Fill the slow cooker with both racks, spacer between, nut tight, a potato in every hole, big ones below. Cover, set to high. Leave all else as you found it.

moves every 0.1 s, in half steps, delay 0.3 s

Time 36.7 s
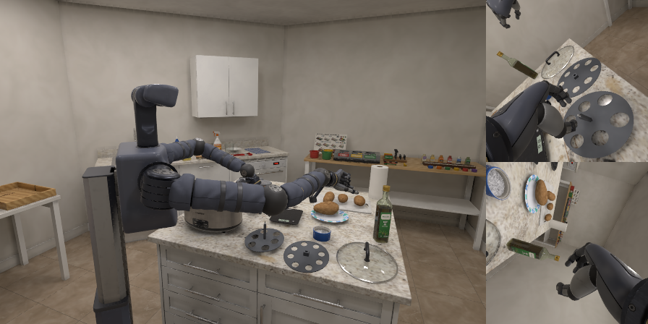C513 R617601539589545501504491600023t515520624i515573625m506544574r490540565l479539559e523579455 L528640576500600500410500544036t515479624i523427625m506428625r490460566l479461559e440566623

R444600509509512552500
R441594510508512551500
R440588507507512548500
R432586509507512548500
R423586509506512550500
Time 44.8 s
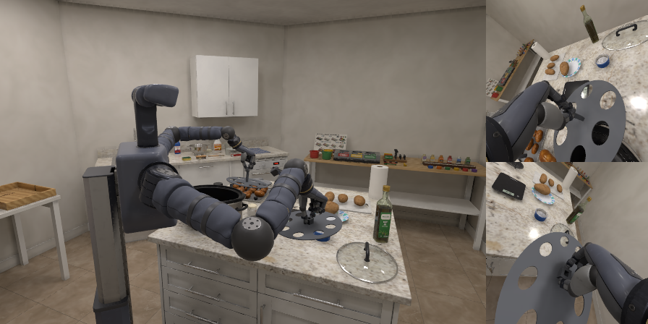C513 R557604478500600500576500565009t515530624i516562625m507545563r490543556l478542551e505578393 L508596617500600500404500473000t516461624i524454624m505446626r490457556l478458550e406551631

R496496495 Lt498471486 B482500473
L498496496 B479501467
B476501462
R498496496 B473501458
B469501454
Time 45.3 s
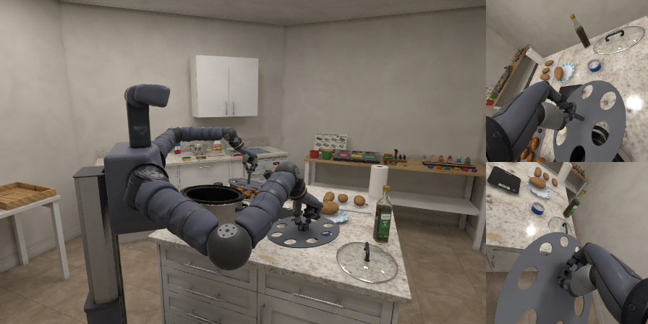C513 R549605464500600500581500559009t515530624i516562625m507545563r490543556l478542551e492578384 L510596607500600500402500481000t516461624i523454624m505446626r490457556l478458550e409551628

L497496498 B466502448
B464502444
B461502441
B458502437
Lt498471486m499522486 B456503432
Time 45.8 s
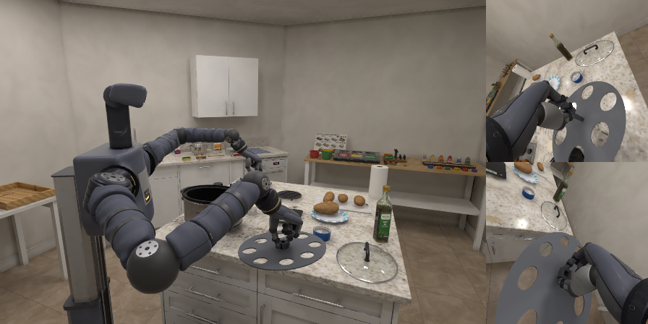C513 R526604434500600500590500544009t515530624i516562625m507545563r490543556l478542551e458578367 L514596581500600500400500499000t516461624i523454624m505446626r490457556l478458550e417551621

R495496501 B454503429
L497496498 B452503427
R496496500 B451504425
B449504421
B447504421
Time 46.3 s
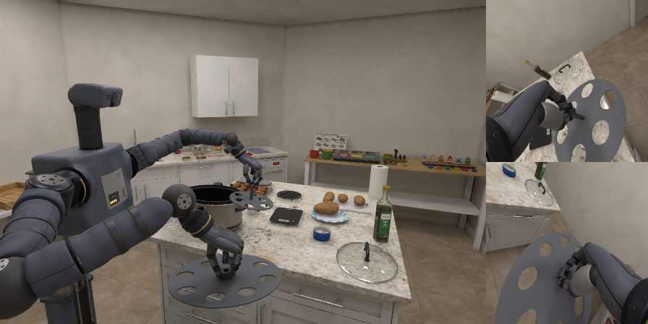C513 R485604400500600500598500520009t515530624i516562625m507545563r490543556l478542551e403578352 L510596545500600501403500524000t516461624i523454624m505446626r490457556l478458550e427551609

B446504420
B446505417
B445505416
B445505417
B444505417
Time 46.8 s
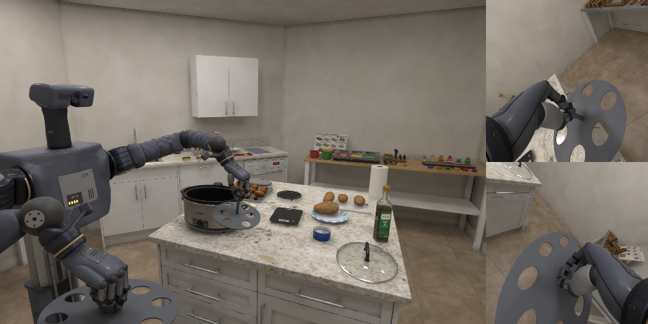C513 R426604374500600500599500489009t515530624i516562625m507545563r490543556l478542551e334578353 L493596505500600501415500552000t516461624i523454624m505446626r490457556l478458550e434551591

B444505416
B445505417
B446505418
B446505419
B447505421
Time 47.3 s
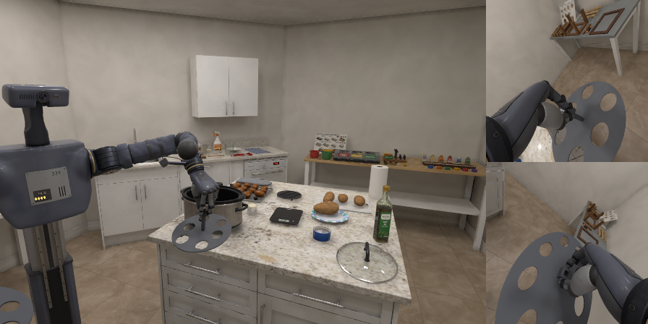C513 R357604367500600500591500458009t515530624i516562625m507545563r490543556l478542551e263578377 L463596469500600501436500577000t516461624i523454624m505446626r490457556l478458550e434551570

B449505423
Lt497471486 B450504425
B451504428
B453504430
B456504433
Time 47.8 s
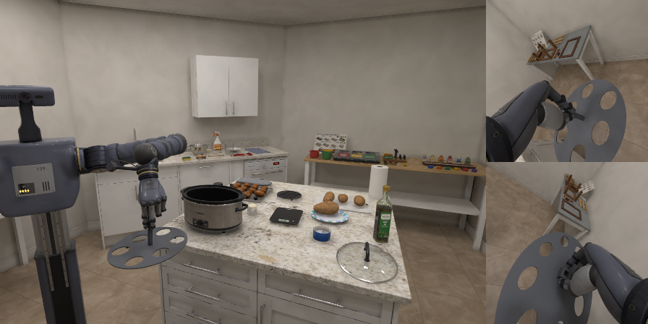C513 R292604383500600500573500432009t515530624i516562625m507545563r490543556l478542551e206578421 L425595447501600500463500593000t516461624i523454624m505446626r490457556l478458550e429551551

B458504438
B461503443
L503500502 B463503448
R504498500 B466502452
L503498502 B468502457
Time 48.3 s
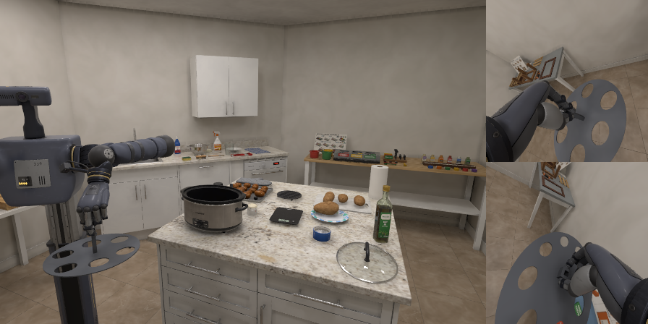C513 R243604411500600500552500415009t515530624i516562625m507545563r490543556l478542551e170578472 L388595437501600500489500599000t515461624i523455624m505446626r490457556l478458550e420551536

B472502461
R502498501 B475502466
Lt497472486m498523485 B478501472
L503500499 B481501478
B485501481
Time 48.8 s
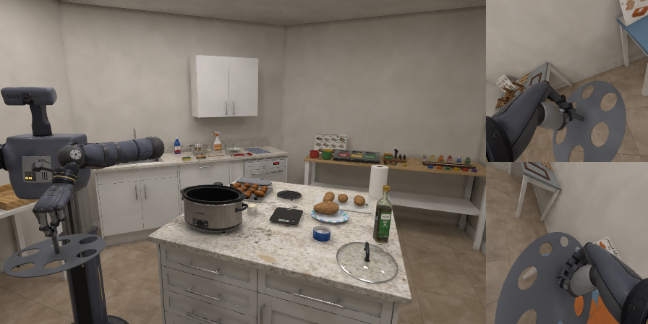C513 R214604439500600500535500406009t515530624i516562625m507545563r490543556l478542551e153578515 L361595437501600500508500600000t515461624i523455624m505446626r490457556l478458550e410551528

B488501485
R504498498 L503498499 B492501489
B495501494
hold
B498501497
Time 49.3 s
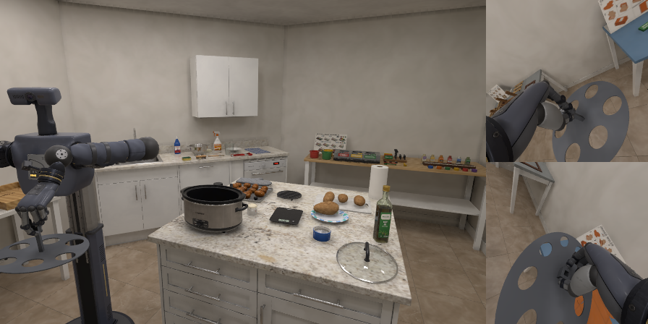C513 R203604454500600500527500404009t515530624i516562625m507545563r490543556l478542551e148578537 L350595439501600500517500599000t515462624i523456624m507446626r490457556l478458550e406551525

L502500501 B495501496
B490501496
Rt505532486i506469486 L498494508 B486501498
Lt499470486m497522485 B482501500
B478500502
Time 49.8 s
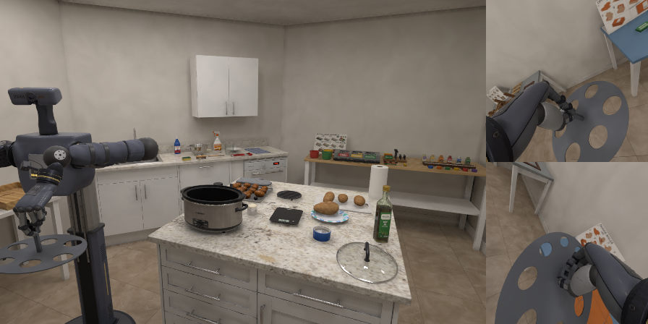C513 R201605456500600500525501403009t515530624i516562625m507545563r490543556l478542551e148578541 L348596440500600500518500598000t515462624i523456624m507446626r490457556l478458550e405551526

B475500503
B471500502
B468500502
B464500502
B461499501
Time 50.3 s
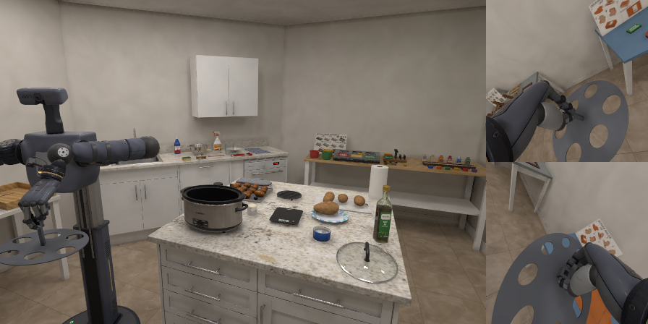C513 R199604470500600500522500403009t517530624i515563626m507545563r490543556l478542551e147578555 L345596450500600500521500598000t515462624i523456624m506446626r490457556l478458550e404551533

B457499500
B454499497
B451499494
Rt502531487i506468485 B449499493
B446499492
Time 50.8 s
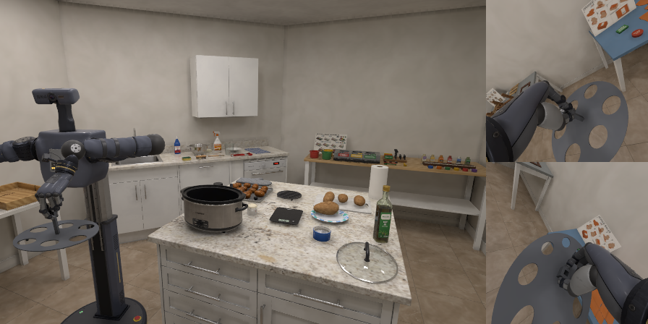C513 R199604494500600500520500402009t517530624i515563626m507545563r490543556l478542551e149578579 L344596469501600500524500597000t515462624i523456624m506446626r490457556l478458550e406551550

B443499490
B440499488
Lt500470486m497523485 B438499486
B436499485
B434500483
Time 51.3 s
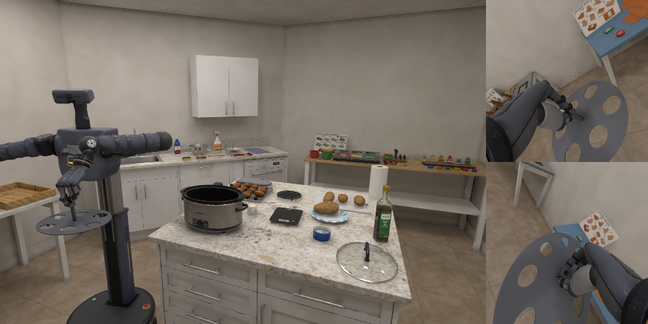C513 R199605526500600500517500401009t517530624i516563626m507545563r490543556l478542551e153578612 L344596496501600500527500596000t515462624i523456624m506446626r490457556l478458550e408551574

B432500482
B430500483
B429500483
B428500482
B427501482
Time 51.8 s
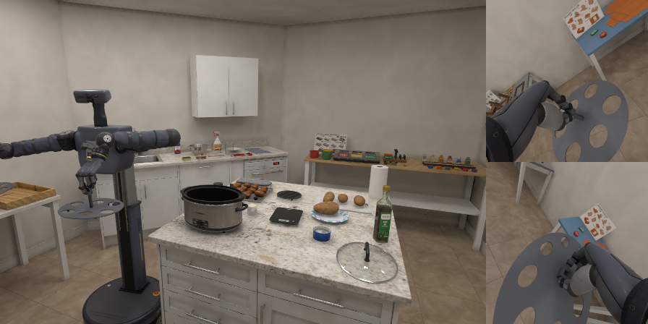C513 R200604566500600500511500401009t517530624i516563626m507545563r490543556l478542551e158578654 L343596529501600500532500595000t515463624i523456624m507446626r490457556l478458550e411551603

B426501482
B425501483
B425501484
Lt501470487 B424501483
B424501483
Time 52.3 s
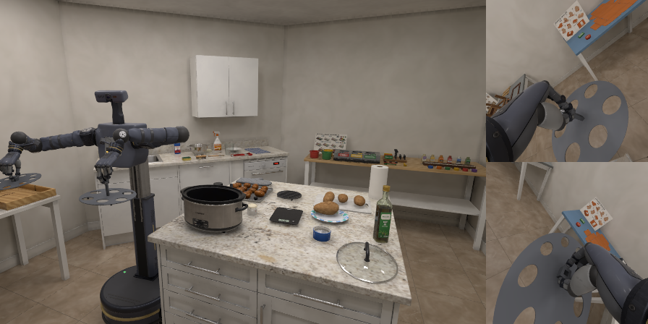C513 R203604611500600500505500400009t517530624i516563626m507545563r490543556l478542551e167578701 L344596565501600500538500592000t515463624i523456624m507446626r490457556l478458550e416551634

B425501483
B425501483
B425501484
B426501484
B427501484
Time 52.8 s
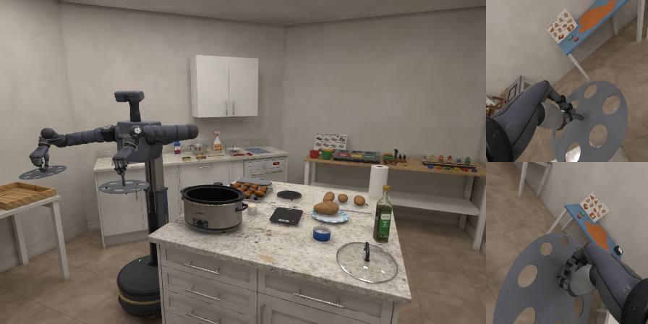C513 R210604657500600500499500400009t516530624i516563626m507545563r490543556l478542551e180578749 L347595602500600500544500590000t515463625i523456624m507446626r490457556l478458550e424551666

B428501484
B429501484
B431501485
B433501486
Lt502470486 B435501486
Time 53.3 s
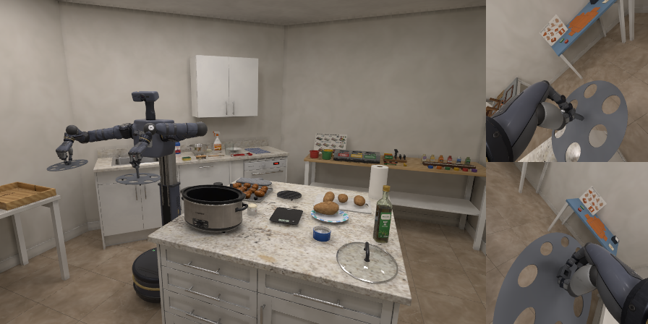C513 R220604701500600500492500400009t516530624i516563626m507545563r490543556l478542551e195578795 L353595638500600500549500587000t515463625i523456624m507446626r490457556l478458550e434551697

B437501486
B439501487
B441501488
B443501488
B446501489
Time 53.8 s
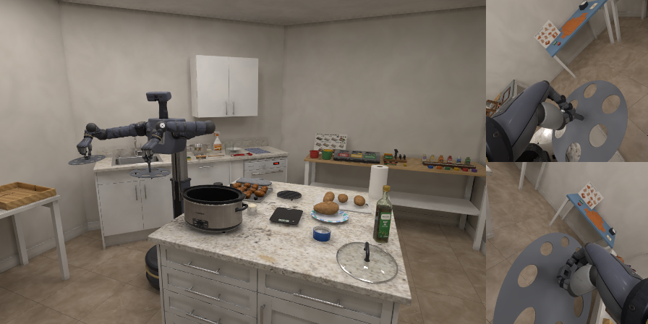C513 R230604740500600500487500401009t516530624i516563626m507545563r490543556l478542551e211578835 L360595670500600500554500584000t515463625i523456624m507446626r490457556l478458550e444551725

B449500490
B452500490
B455501489
Rt502530486i506467484 B459501490
B462500493
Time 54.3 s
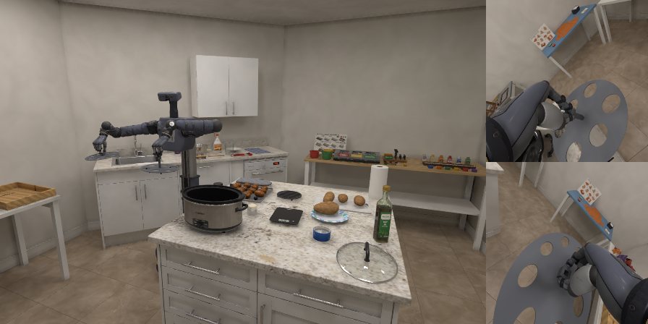C513 R241604772500600500483500401009t516530624i516563626m507545563r490543556l478542551e226578868 L368595696500600500557500582000t515463625i523456624m507446626r490457556l478458550e454551748

B465500494
B468500493
B472500493
B476500494
B480500495
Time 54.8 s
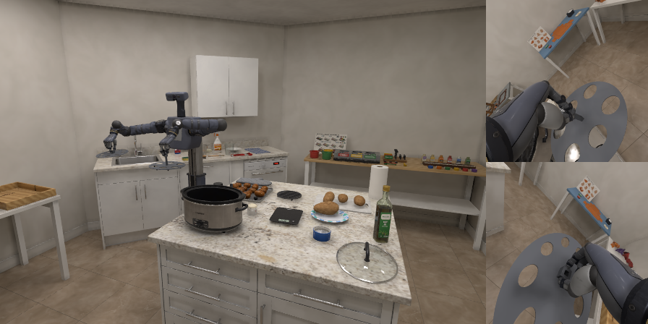C513 R249604794500600500479500402009t516530623i515563626m507545563r490543556l478542551e238578892 L373595714500600500560500580000t515463625i523456624m507446626r490457556l478458550e461551764

B484500496
B487500497
B491500498
B495500499
B497500499
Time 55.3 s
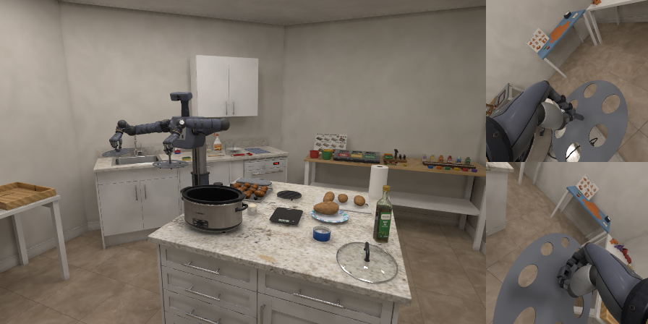C513 R254604806500600500477500403009t516530623i515563626m507545563r490543556l478542551e245578906 L376595724500600500562500579000t515463625i523456624m507446626r490457556l478458550e466551773

B494500494
Rt501530487 B487500486
B479501477
L503492511t503470486m497523484 B471501469
R504492514 L502492513 B464501461
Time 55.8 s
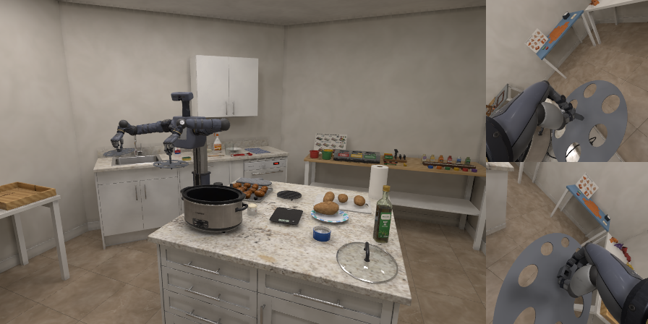C513 R254605810500600501476501403009t516530623i515563626m507545563r490543556l478542551e247578910 L375596726501600500563500578000t515463625i523456624m507446626r490457556l478458550e467551775

B457502454
R501496505 B451503446
B446503442
L502496504 B441503438
B437504433
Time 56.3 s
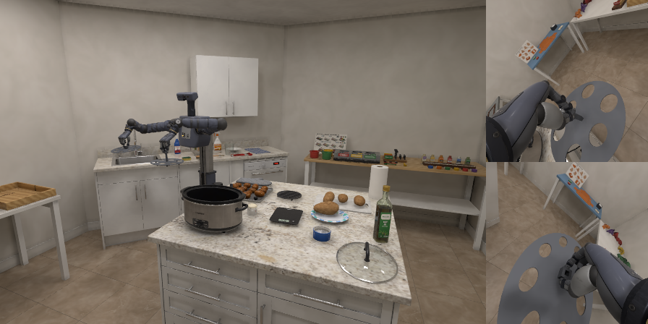C513 R256604846500600500462500407008t514531623i515563626m507545563r490543556l478542551e261578941 L363596745500600500574500568000t516463625i523455624m506446625r490457556l478458550e461551779

B433505428
R504496505 B431505427
Rt505530487 L503496502 B430505427
B430505426
B430505425
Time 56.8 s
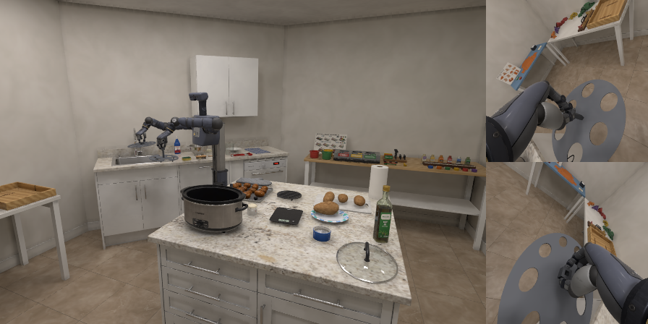C513 R271605907500600500440500420008t514531623i515563626m507545563r490543556l478542551e300578996 L349596781501600500588500547000t516463625i523455624m506446625r490457556l478458550e453551788

B431505427
B433505429
B436504432
B440504437
B445504441
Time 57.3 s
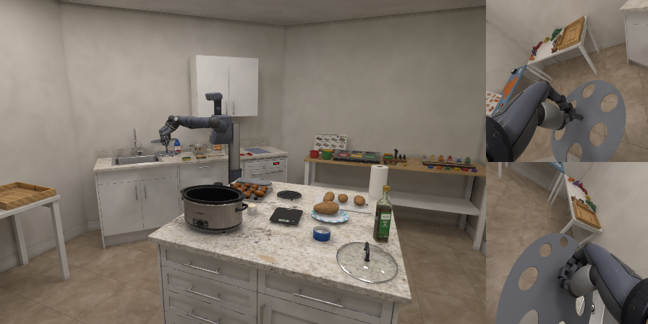C513 R307604967500600500420500440008t515531623i515563626m507545563r490543556l478542551e359578999 L346595824500600499598500520000t516463625i523455624m506446625r490457556l478458550e447551802

R499498495 L500500496 B450503447
B456502455
B463502462
R498498496 L499500495 B470502468
B477501476
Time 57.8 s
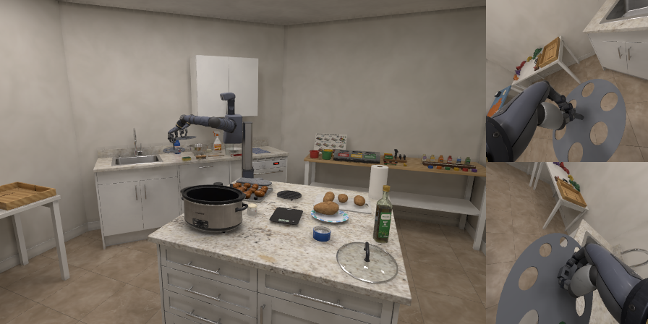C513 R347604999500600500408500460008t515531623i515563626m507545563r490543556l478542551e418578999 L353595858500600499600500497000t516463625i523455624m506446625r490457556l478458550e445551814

R495500497 B485501486
L498500496 B493501493
B499501501
B501501511
B501501522
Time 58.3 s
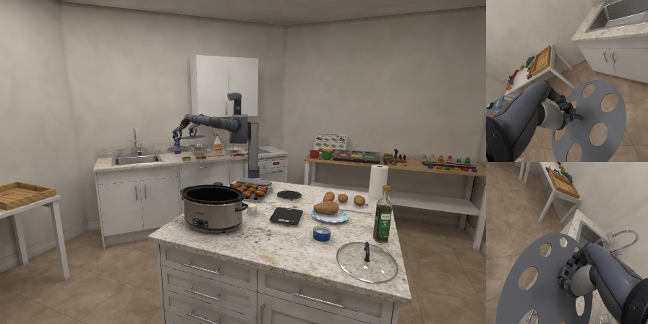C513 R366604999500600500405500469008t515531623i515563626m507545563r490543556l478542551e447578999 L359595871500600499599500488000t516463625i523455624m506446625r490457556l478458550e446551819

R502496497 L504498498 B502501534
B502501545
B502501554
R500498496 B502501562
L502498497 B502501569
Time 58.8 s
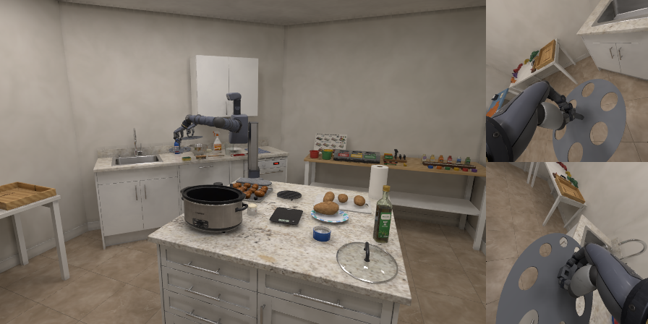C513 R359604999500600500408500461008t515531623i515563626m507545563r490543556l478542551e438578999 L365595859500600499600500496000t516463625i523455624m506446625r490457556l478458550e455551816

R501498498 B502501573
B502501576
B502501577
R503496499 B502501576
B502501573
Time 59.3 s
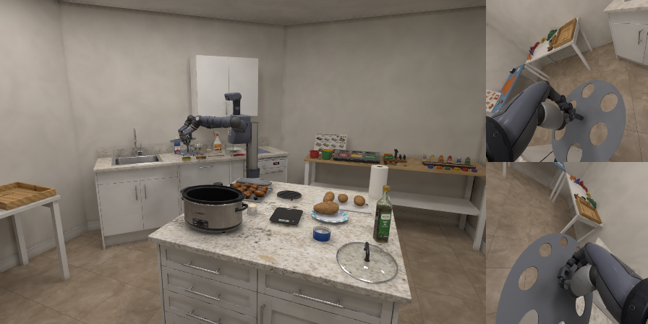C513 R348605968500600500421500439008t515531623i515563626m507545563r490543556l478542551e408578999 L390596827500600500598500521000t516463625i523455624m506446625r490457556l478458550e488551808

B502501568
B502501562
B501501555
R501496505 B501501546
L500498504 B500501536
